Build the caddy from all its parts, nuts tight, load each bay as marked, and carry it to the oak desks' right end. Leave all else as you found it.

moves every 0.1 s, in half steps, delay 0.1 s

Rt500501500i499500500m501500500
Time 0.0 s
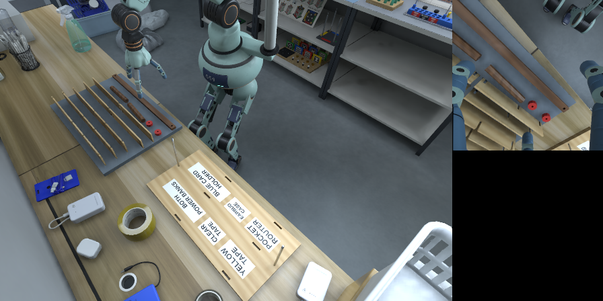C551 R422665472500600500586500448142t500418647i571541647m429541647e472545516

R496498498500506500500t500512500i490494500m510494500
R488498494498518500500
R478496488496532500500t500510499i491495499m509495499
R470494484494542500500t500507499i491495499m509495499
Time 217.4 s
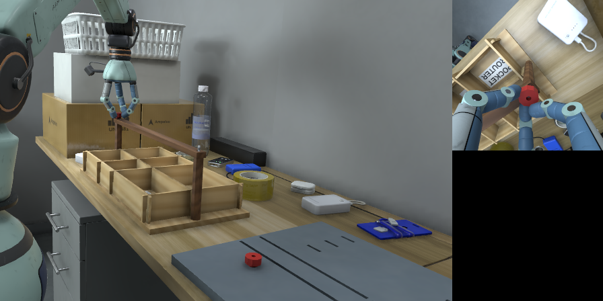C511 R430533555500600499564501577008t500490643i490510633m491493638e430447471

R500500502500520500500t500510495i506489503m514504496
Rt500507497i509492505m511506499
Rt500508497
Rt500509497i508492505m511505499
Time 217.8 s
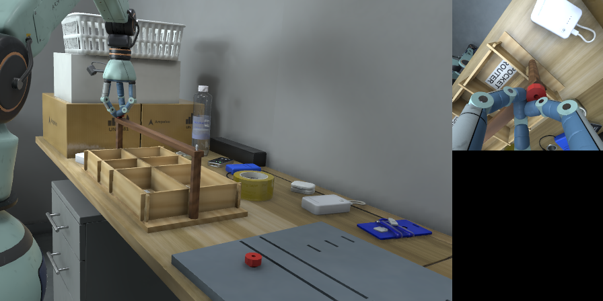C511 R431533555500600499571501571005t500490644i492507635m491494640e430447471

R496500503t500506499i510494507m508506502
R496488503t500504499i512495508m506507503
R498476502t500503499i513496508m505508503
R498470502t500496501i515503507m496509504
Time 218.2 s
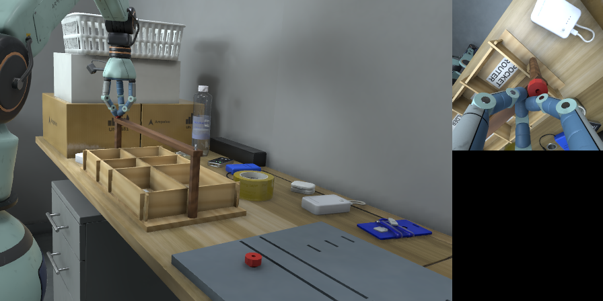C511 R430530555500600499571501571000t500491646i502505643m491498644e430446471

R500472500t500493501i512503504m495509503
R500484498i509503502m495507501
Rt500496500
hold
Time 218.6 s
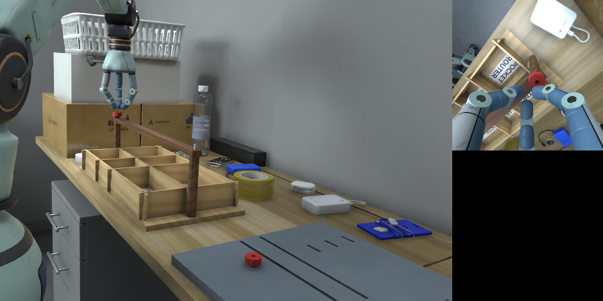C511 R430526555500600499570501571015t500484647i513508647m486507647e430445470

R502500498t500496500i504502500m496502500
R508496487500494500500t500485500i513507500m487507500
R518492471500488500500t500486500
R528490451500482500500
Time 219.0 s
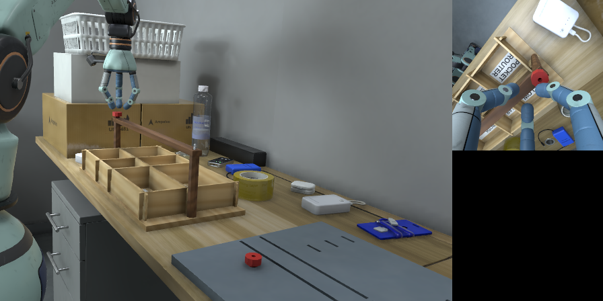C511 R432526552500600499567501574037t500472647i523513647m477513646e431442467

R538488435500480500500
R548492419500482500500
R552496408500482500500
R555498404498484500500
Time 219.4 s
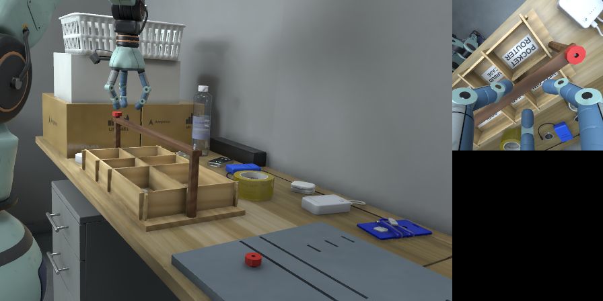C511 R442524536500600500556500583046t500469647i527515647m473515647e436430454

R557498404498484500500
R558500406498486500500
R556500406500486498500
R556500406500486498500
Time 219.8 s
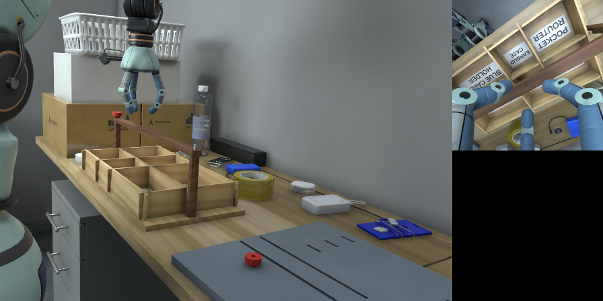C511 R454524515500600500547500589046t500469647i527515647m473515647e440421438

R555498404498486500500
R555498404498486500500
R556500406498486498500
R556500406498486498500
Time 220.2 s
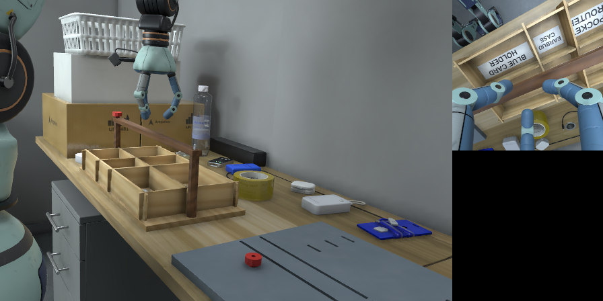C511 R467524494500600500537500593046t500469647i527515647m473515647e441415424

R556500406498486500500
R558500406498486500500
R558500406498486498500
R558498406500488498500
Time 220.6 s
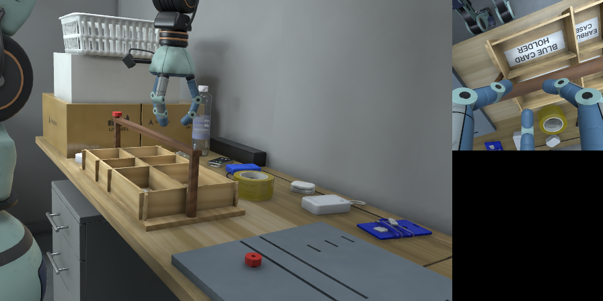C511 R480524471500600500525500597046t500469647i527515647m473515647e439412414

R558500406500488498500
R558502406498486498500
R558508406498486500500
R556516408498486500500
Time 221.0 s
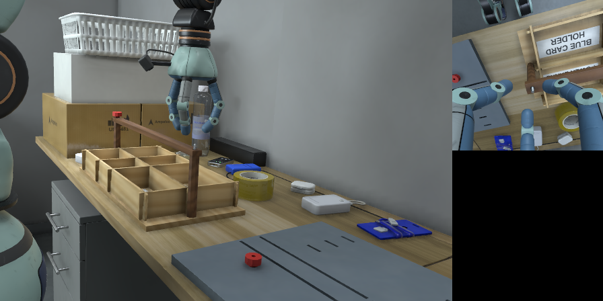C511 R493525451499600501516499599046t500469647i527515647m473515647e437410408

R556526408498486498500
R555536412498484498500
R553546416498484498500
R550558419498484498500
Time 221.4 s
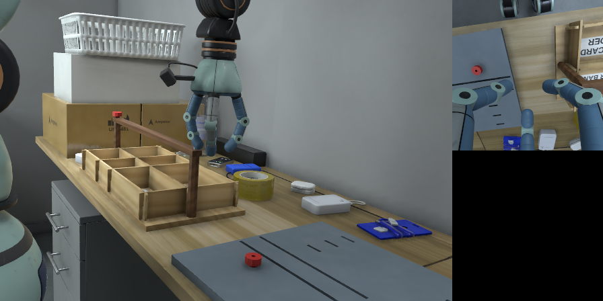C511 R503532434499600500505500600046t500469647i527515647m473515647e442411408

R546568424498482498500
R545574428500482498500
R544576432500482498500
R539570439498484500500
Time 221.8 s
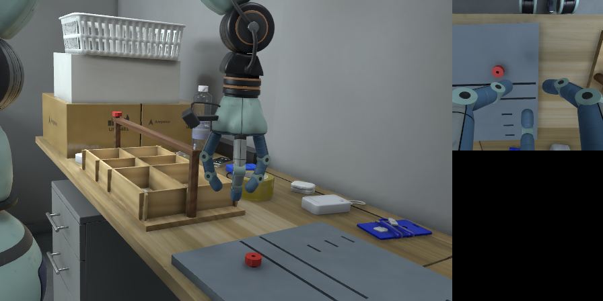C511 R512547418500600501492499600046t500469647i527515647m473515647e457417409

R534560448498488500500
R526548459500490498500
R520536470500492498500
R512520484
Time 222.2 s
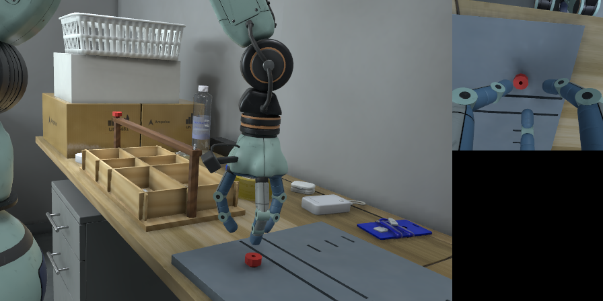C511 R518558408499600500483500599046t500469647i527515647m473515647e469423408

hold
hold
hold
hold
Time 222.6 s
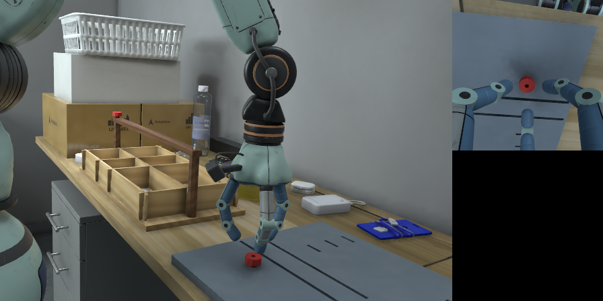C511 R519558408500600500484500599046t500469647i527515647m473515647e469423408

hold
R500502500
hold
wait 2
R500510500t500503499i496498499m503498499
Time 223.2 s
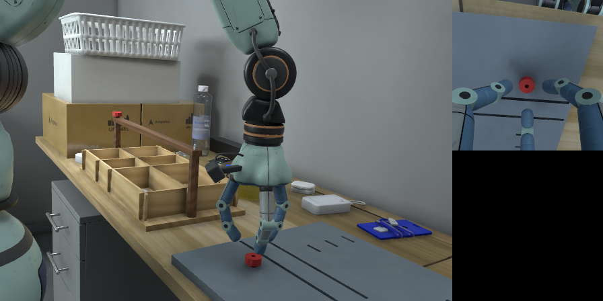C511 R519559408500600500484500599046t500469647i527515647m473515647e470424408

R500520500500498500500t500510497i488493496m512494496
R500526500t500505499i494497498m506497498
R500526498t500510497i487492495m513493495
R500524498500500498500t500495502i506503502m494503502
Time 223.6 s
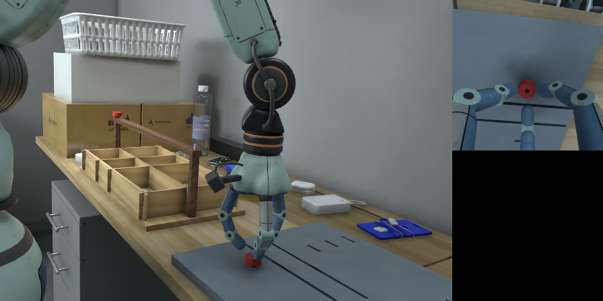C511 R519564407500600500483500598023t500478644i516509643m484509643e473426408

R500522500i507504503m493504503
R500514500
hold
hold
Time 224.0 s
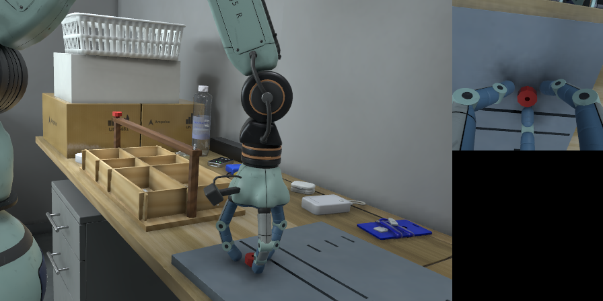C511 R519567407501600500483500598041t500471647i524514647m475514646e475428408

hold
Rt500512500i490494500m510494500
hold
Rt500502499i497499499m502499499
Rt500505498i492496497m507496497
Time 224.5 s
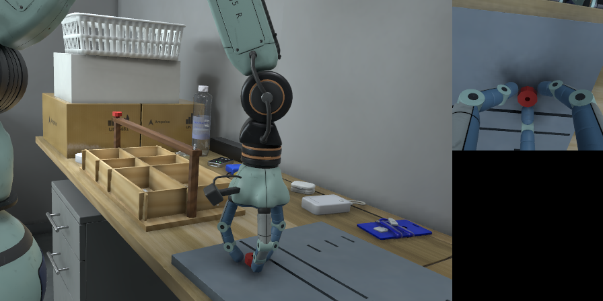C511 R519567407501600500483500598024t500480647i518510647m482510647e475428408

Rt500509496i488493494m512493494
Rt500512495i485491493m515492493
Rt500510496
Ri487493493m513493494
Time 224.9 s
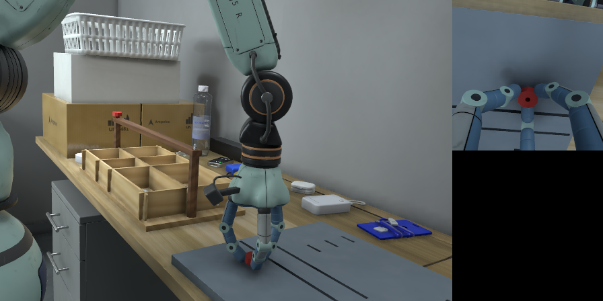C511 R519567407501600500483500598021t500482646i516509646m484509645e475428408

hold
hold
R500482502
R499462504500496500500
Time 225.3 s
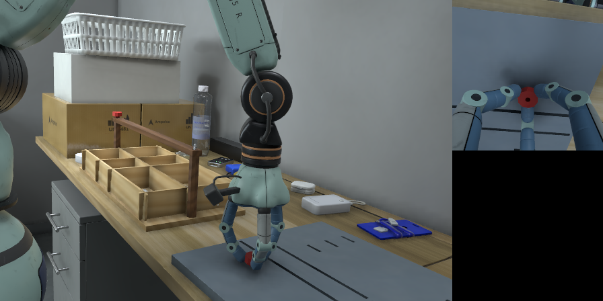C511 R519566407500600500483500598021t500482646i516509646m484509646e474427408

R492448511500486500500
R487440522500476500500
R480430540500458500500
R474420553500444502500
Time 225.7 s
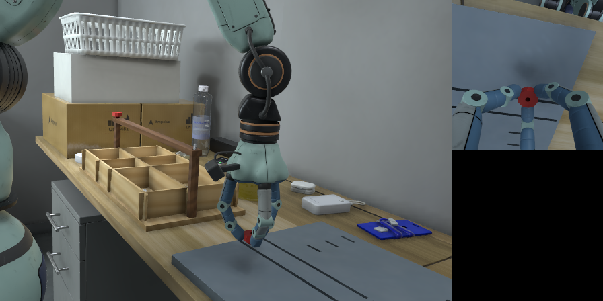C511 R517554411501600500469500595021t500482646i516509646m484509646e463420409

R469416560498436502500
R469414562500432500500
R468414562500432500500
R466418564500432502500
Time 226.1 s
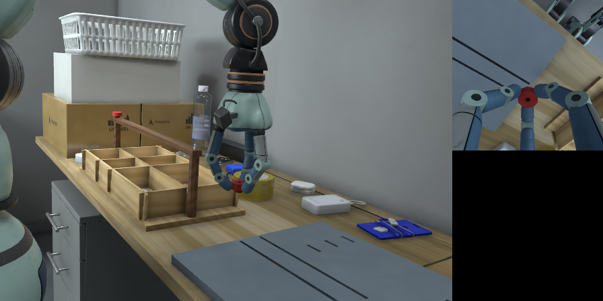C511 R510536424501600500428501570021t500482646i516509646m484509646e446412408

R462442575500434502500
R457470586500436502500
R457490586500436502500
R460500579500434502500
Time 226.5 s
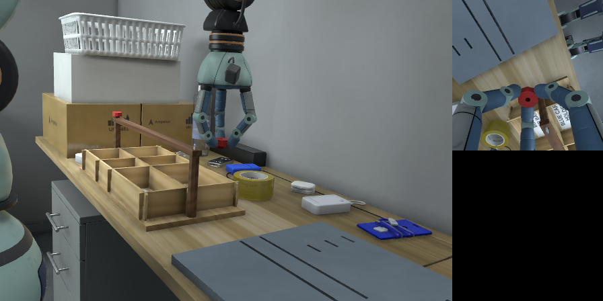C511 R501525441501600499404501527021t500482646i516509646m484509646e439410408

R465506571502432502500
R469510562502432502500
R475510549502438502500
R480508540500446502500
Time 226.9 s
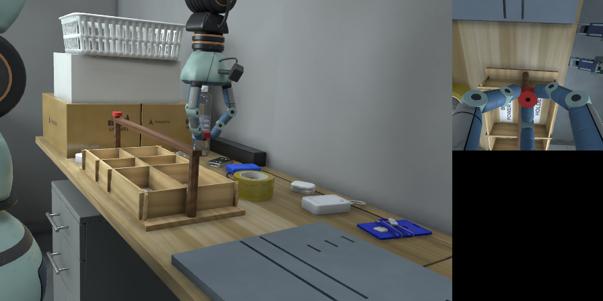C511 R494526455500600499403500477021t500482646i516509646m484509646e440411411

R485506531500458502500
R487504522502470502500
R494502511502484500500
hold
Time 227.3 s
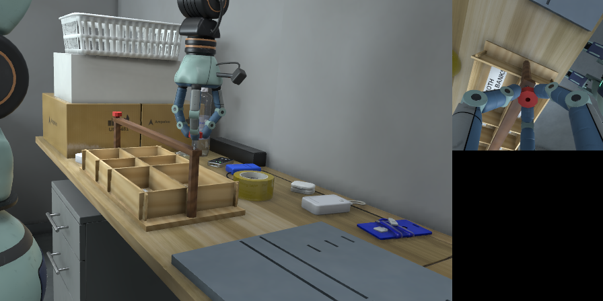C511 R490527461500600500413500450021t500482646i516509646m484509646e441412412

hold
hold
R502504500i486494493
R504508499
